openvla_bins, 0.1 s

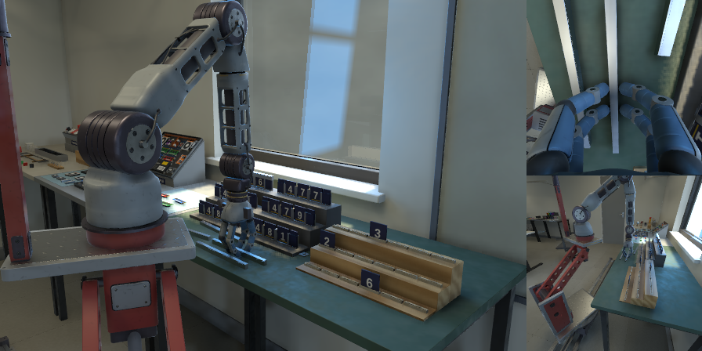R -74 215 1336, 0 98 22, 73 -15 67, 14, tips 18 -15 147, 18 15 147, -18 16 146, -18 -15 146. Base. Camera 516, 0 -98 -22

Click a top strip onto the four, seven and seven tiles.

128 128 128 128 128 128 0 128 130 128 128 126 128 128 127 128 128 129 128 128 128 128
